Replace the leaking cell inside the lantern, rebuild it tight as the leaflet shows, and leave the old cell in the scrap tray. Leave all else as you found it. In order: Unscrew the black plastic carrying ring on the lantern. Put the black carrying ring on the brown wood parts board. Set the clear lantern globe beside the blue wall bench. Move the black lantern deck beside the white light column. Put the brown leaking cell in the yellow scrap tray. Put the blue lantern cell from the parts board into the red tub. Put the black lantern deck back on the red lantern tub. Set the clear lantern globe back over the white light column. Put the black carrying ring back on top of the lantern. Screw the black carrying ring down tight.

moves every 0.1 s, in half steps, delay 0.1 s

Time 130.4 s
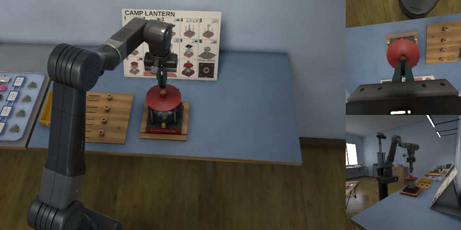C554 R483765482500600500400500509007e436671411

R500518498
R500514498
R500512498
R498510499
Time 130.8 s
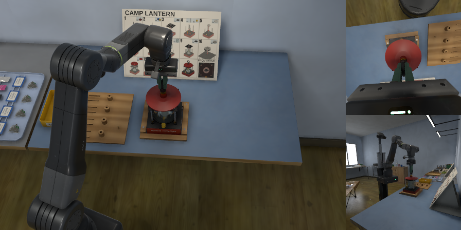C554 R483771482500600500400500509007e437672412

hold
hold
R498502500500532500500
R498502500500564500500
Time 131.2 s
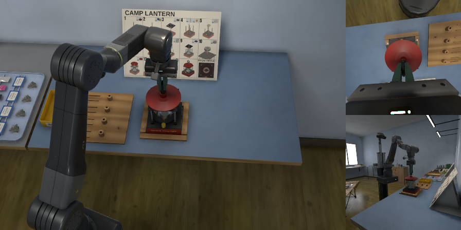C554 R483772481500600500400500510007e437673413

R500502500500586500500
R500502500500598500500
R500502500500604500500
R500502500500604500500
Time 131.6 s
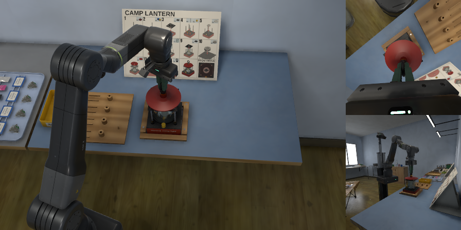C554 R483772481500600500422500563007e437673413

R500502500500604500500
R500502500500604500500
R500502500500604500500
R500502500500604500500
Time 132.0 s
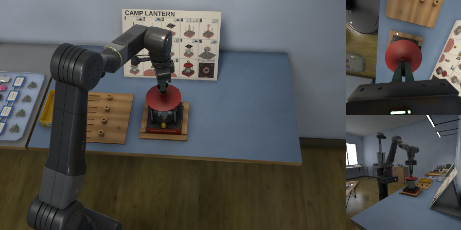C554 R483772481500600500487500599007e437673413

R500502498500604500500
R500502498500604500500
R500502498500604500500
R500502498500604500500
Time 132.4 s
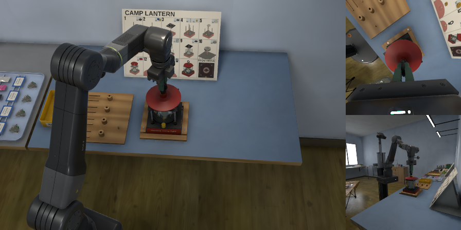C554 R483772482500600500559500581007e437673413

R500502498500604500500
R500502498500602500500
R500502498500594500500
R500502498500580500500
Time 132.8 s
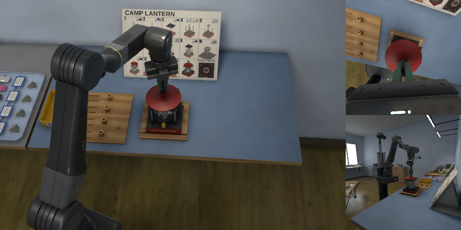C554 R483772482500600500598500518007e437673413

R500502498500548500500
hold
hold
hold
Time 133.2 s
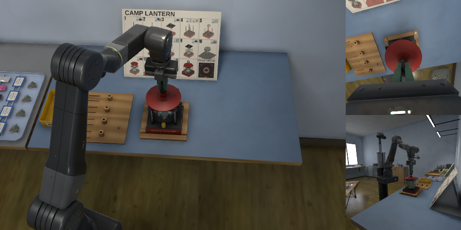C554 R483772482500600500598500481007e437673413

R498502499500502500540
R498502499500502500540
R498502499500500500540
R500502498500500500540
R500498498500500500526
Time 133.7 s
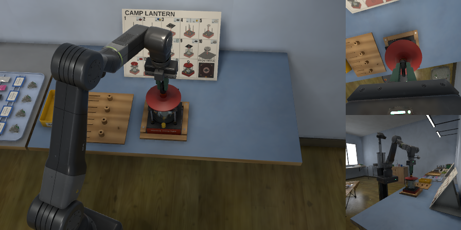C554 R483772482500600500598500480015e437673413

hold
R500498498502482500500
R500498498502450500500
R499498496500420500500
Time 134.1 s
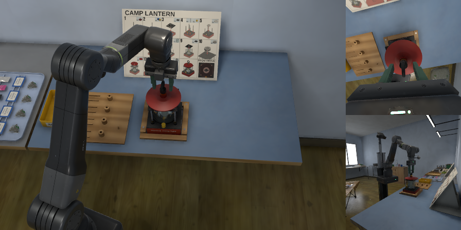C554 R483773482500600500599500485052e437673413

R498498499500402500500
R498498499500394500500
R500498498500390500500
R500498498500390500500
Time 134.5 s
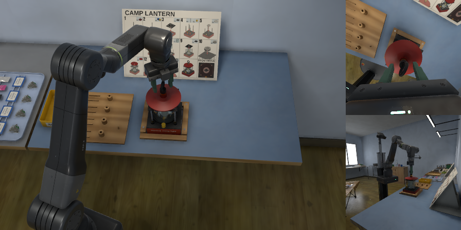C554 R483773482500600500586500551052e437673413

R500500498500392500500
R500500498500392500500
R500498498500390500500
R500498498500390500500
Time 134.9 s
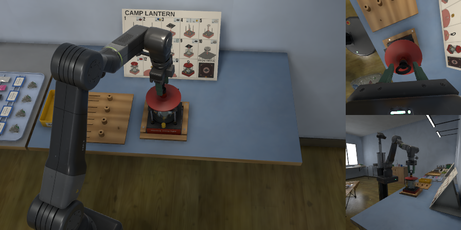C554 R483773481500600500523500597052e437673413

R498498499500390500500
R498498499500392500500
R500498498500392500500
R500498498500390500500
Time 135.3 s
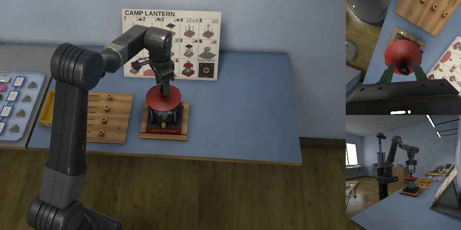C554 R483773482500600500445500583052e437673413

R500500498500390500500
R500500498500390500500
R500498498500392500500
R500498498500392500500
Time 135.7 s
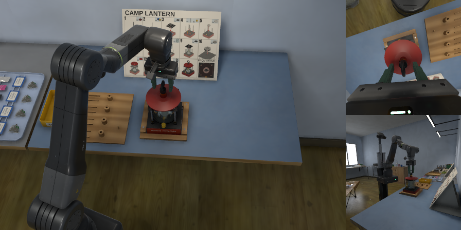C554 R483773481500600500401500516052e437673413

R500498498500390500500
R500500498500390500500
R498498499500392500500
R498498499500392500500
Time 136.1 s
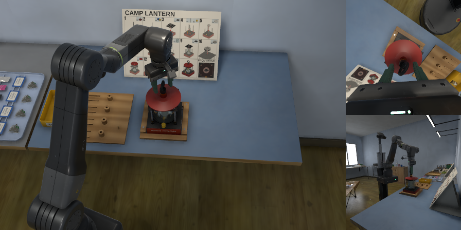C554 R483773482500600500420500440052e437673413

R500498498500390500500
R500500498500390500500
R500500498502390500500
R500498498502390500500
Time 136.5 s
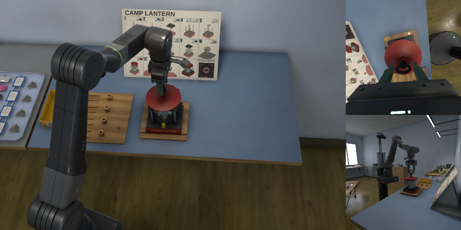C554 R483773482500600499489499401052e437673413

R500498498500392500500
R500498498500398500500
R498498499500408500500
R500498498500434500500
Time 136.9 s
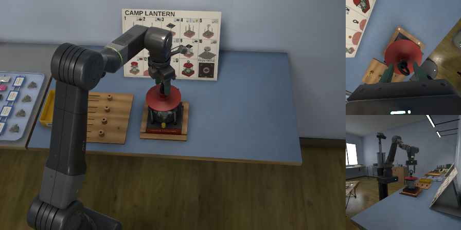C554 R483773482500600500563500423052e437673413

R500498498500468500500
hold
hold
R498500499500500500460
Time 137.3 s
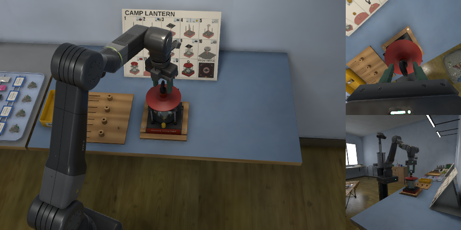C554 R483773481500600500584500445052e437673413

R498500499500500500460
R500498498500500500460
hold
R500498498502500500460
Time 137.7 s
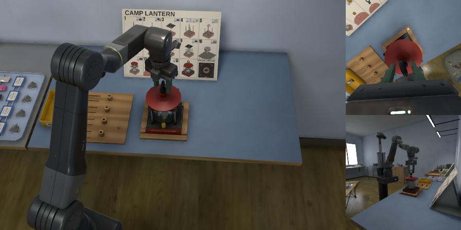C554 R483773482500600499584500445044e437673413

R498500499500502500477
hold
R500498500500500500500
R500498500
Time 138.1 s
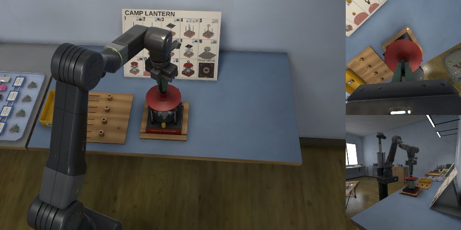C554 R483773481500600499583500445008e437673413

hold
R500498500502518500500
R500498500502550500500
R500498500500580500500
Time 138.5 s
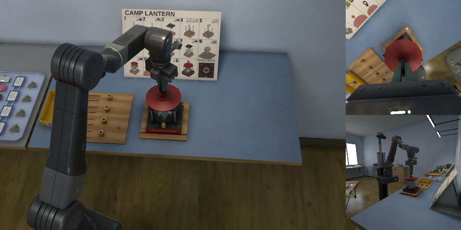C554 R483773481500600500578500437008e437673413

R500498500500598500500
R500498498500606500500
R500498498500610500500
R500498498500610498500
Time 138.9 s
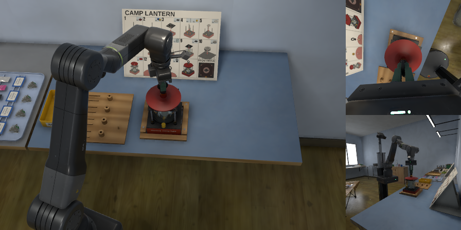C554 R483773481500600500526500403008e437673413

R500498498500610500500
R500498498500610500500
R500498498500610500500
R500498498500610500500
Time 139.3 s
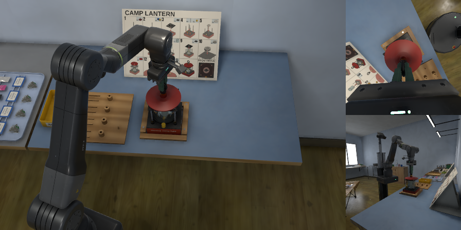C554 R483773482500600500439500421008e437673413

R500498498500610500500
R500498498500608500500
R500498498500608500500
R500498498500610500500
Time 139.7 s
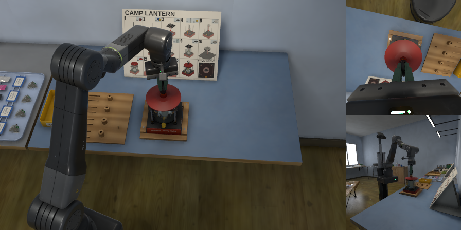C554 R483773482500600500401500490008e437672413

R498498499500610500500
R498498499500610500500
R498498499500610500500
R498498499500610500500
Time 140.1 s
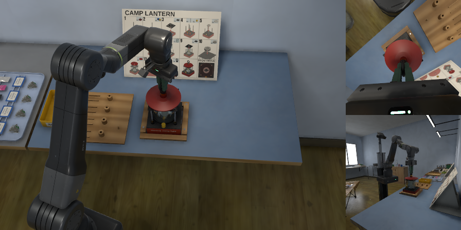C554 R483773482500600500418500557008e437672413

R498498499500608500500
R498498499500608500500
R498498499500610500500
R498498499500610500500
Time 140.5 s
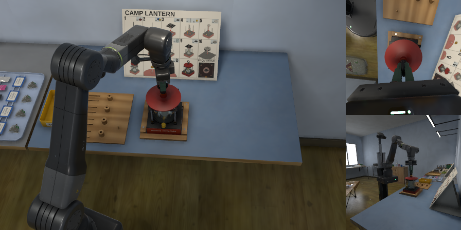C554 R483773481500600500495500600008e437673413

R498498499500610500500
R498498499500610500500
R498498499500610500500
R498498499500608500500
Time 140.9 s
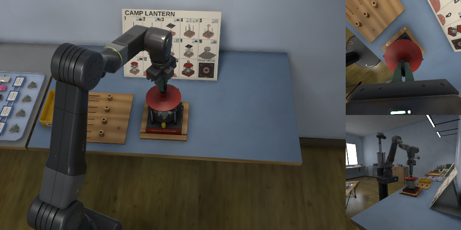C554 R483773481500600500562500578008e437673413

R498498500500608500500
R498498500500604500500
R498498500502594500500
R498498499502566500500
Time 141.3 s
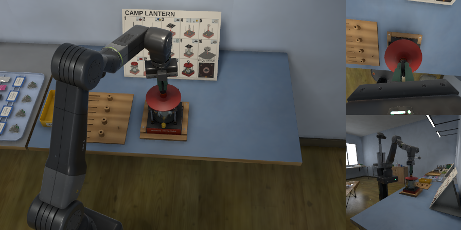C554 R483773481500600500600500502008e437673413

R498498500500532500500
hold
hold
R500498498502498500540
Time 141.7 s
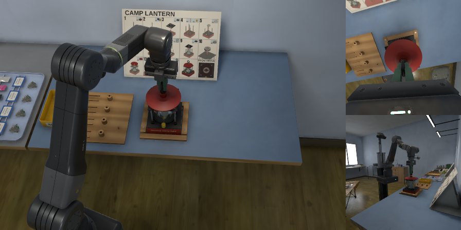C554 R483773481500600500598500480008e437673413

R500498498502498500540
R498498500500500500540
R498498500500500500540
R498498500500500500540
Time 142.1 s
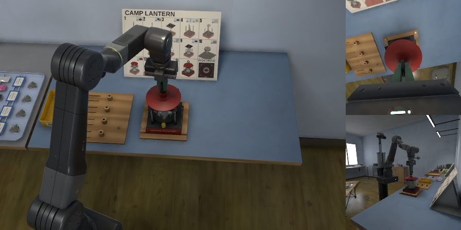C554 R483773482500600500598500480015e437673413

R500500498500500500526
hold
hold
R499498496500494500500
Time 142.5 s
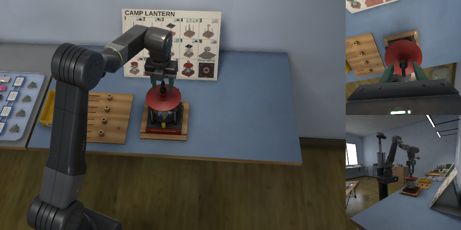C554 R483773482500600500598500480052e437673413

R499498496500466500500
R500498498502434500500
R500498498502410500500
R500498498500396500500
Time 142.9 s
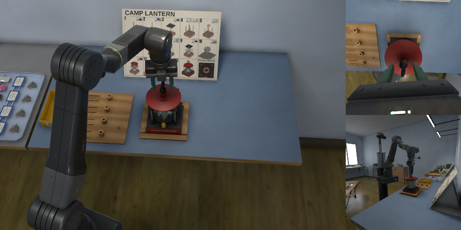C554 R483773482500600500599500513052e437673413

R498498499500392500500
R498498500500390500500
R500498498500390500500
R500500498500390500500
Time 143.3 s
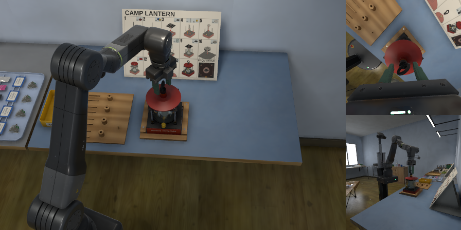C554 R483773482500600500559500581052e437673413

R500500498500392500500
R500498498500392500500
R500498498500390500500
R500498498500390500500
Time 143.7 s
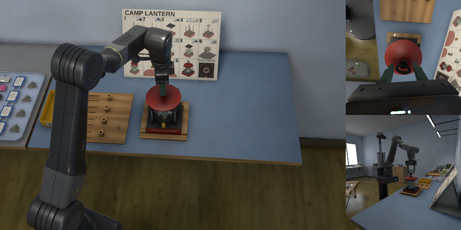C554 R483773482500600500492500600052e437673413

R498498499500392500500
R498498499500392500500
R500498498500390500500
R500498498500390500500
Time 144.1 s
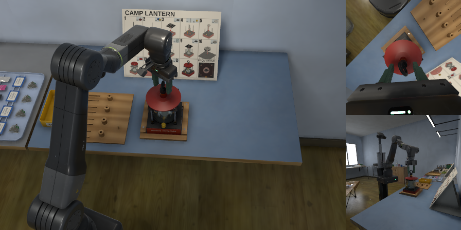C554 R483773482500600500416500555052e437673413

R500500498500390500500
R500500498500390500500
R500498498500392500500
R500498498500392500500
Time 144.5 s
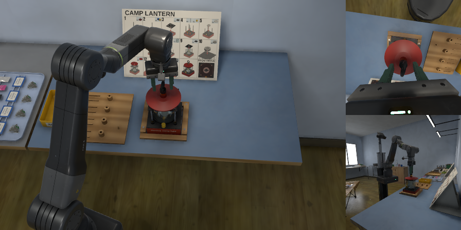C554 R483773482500600500401500486052e437673413

R498498499500390500500
R498498499500390500500
R500498498502392500500
R500500498502392500500
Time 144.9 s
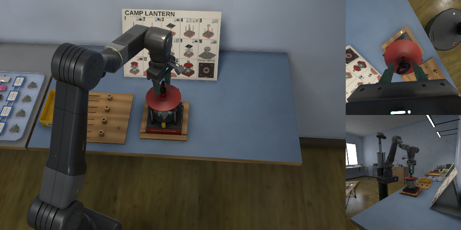C554 R483773482500600499442499418052e437673413

R500500498500390500500
R500498498500390500500
R500498498500390500500
R500498498500392500500
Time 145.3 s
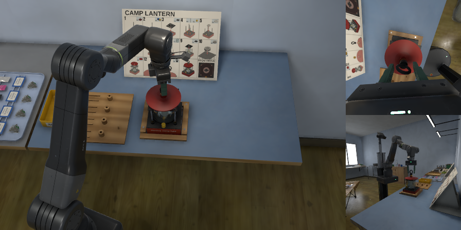C554 R483773482500600500529500404052e437673413

R498498499500402500500
R498498499502418500500
R500498498502452500500
R500498498500484500500
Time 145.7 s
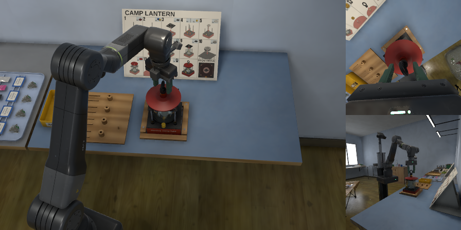C554 R483773482500600500579500439052e437673413

R500500498500498500500
R500500498500500500460
R500498498500500500460
R500498498500500500460
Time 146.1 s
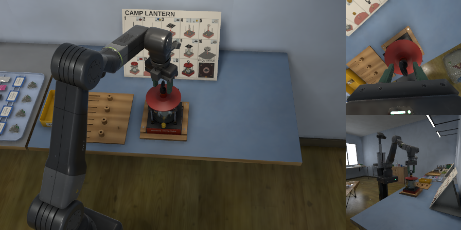C554 R483773482500600500584500445052e437673413

hold
R500498498500500500469
hold
hold
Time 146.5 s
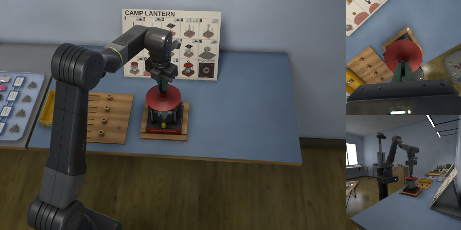C554 R483773482500600500584500445008e437673413

hold
R498498499500506500500
R498498499500534500500
R498498499500566500500
R500498498500590500500
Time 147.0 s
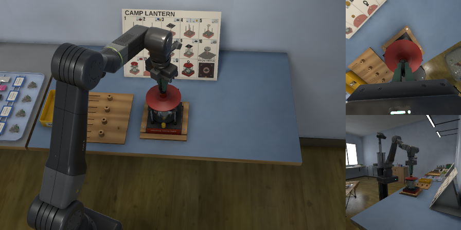C554 R483773482500600500581500441008e437673413

R500498498500604500500
R498498499500608500500
R498498499500610500500
R498498499500610500500
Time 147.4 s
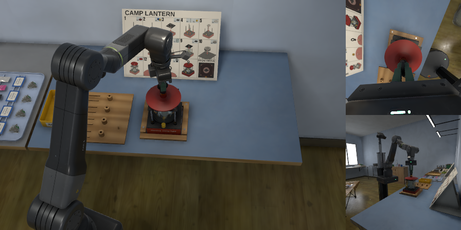C554 R483773481500600500516500401008e437673413

R498498499500610500500
R498498499500610500500
R498498499500608500500
R498498499500608500500
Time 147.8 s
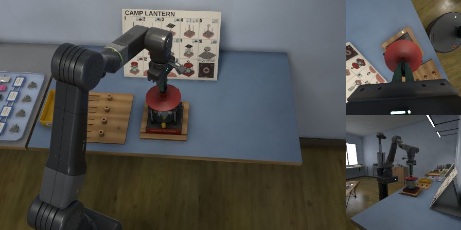C554 R483773481500600500439500421008e437673413

R498498499500610500500
R498498499500610500500
R498498500500610500500
R500498500500610500500
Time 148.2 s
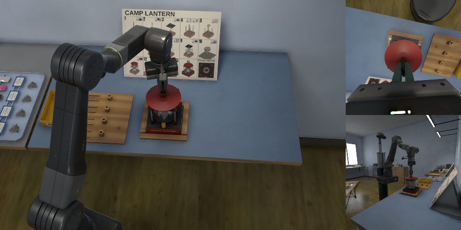C554 R483773481500600500401500490008e437672412

R500498500500610500500
R500498498500610500500
R500498498500608500500
R500498500500608500500
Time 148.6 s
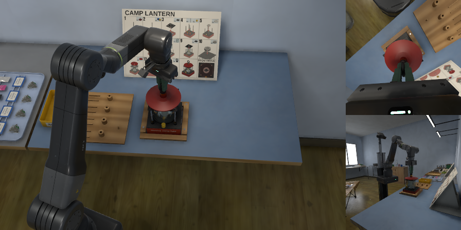C554 R483773481500600500418500558008e437673413

R500498498500610500500
R500498498500610500500
R500498498500610500500
R500498498500610500500
